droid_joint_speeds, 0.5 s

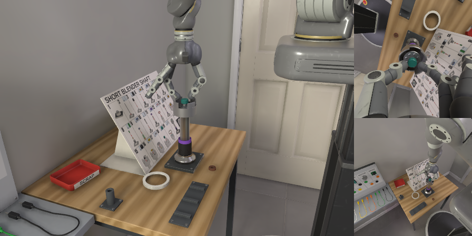R joints -59 45 -62 133 -102 -51 123, 443 30 1045, 0 0 -100, 95 32 0, 24, tips 0 -25 176, 30 115 165, 0 22 178, -30 111 168. Torso joints 950. Base. Camera 142 885 1326, 33 -86 -38, -94 -35 -1

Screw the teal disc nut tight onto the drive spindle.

[0.11, -0.13, 0.16, 0.00, -0.18, 0.16, -1.84, 0.84, 0.000, 0.000, 0.000, 0.000, 0.009, -0.008, 0.000, 0.000, 0.000, 0.000, 0.018, -0.015, 0.000, 0.000, 0.000, 0.000]
